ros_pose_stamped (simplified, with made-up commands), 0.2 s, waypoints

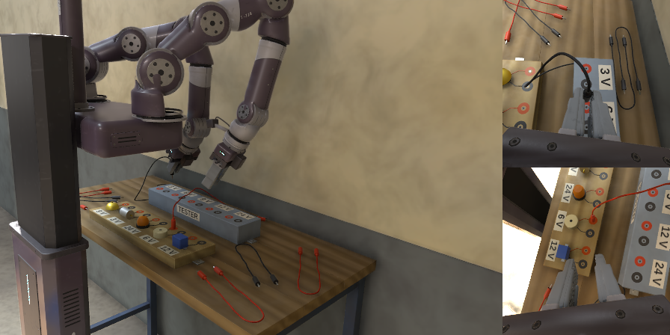R 213 -206 1024, -20 46 -86, 92 39 -1, 27. L 312 105 980, 8 67 -74, 99 -13 -1, 12. Base. Camera -514 -1049 1348, 70 67 -25, 70 -71 5
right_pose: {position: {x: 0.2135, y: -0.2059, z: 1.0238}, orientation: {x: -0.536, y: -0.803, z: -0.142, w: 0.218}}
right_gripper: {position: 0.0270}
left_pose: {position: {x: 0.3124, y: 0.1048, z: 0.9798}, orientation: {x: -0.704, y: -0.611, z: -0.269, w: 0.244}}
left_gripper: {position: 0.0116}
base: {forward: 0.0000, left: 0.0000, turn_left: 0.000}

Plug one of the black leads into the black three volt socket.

right_pose: {position: {x: 0.2136, y: -0.2057, z: 1.0238}, orientation: {x: -0.535, y: -0.803, z: -0.144, w: 0.220}}
left_pose: {position: {x: 0.3123, y: 0.1002, z: 0.9778}, orientation: {x: -0.693, y: -0.607, z: -0.287, w: 0.262}}
left_gripper: {position: 0.0000}
base: {forward: 0.0001, left: -0.0001, turn_left: -0.001}
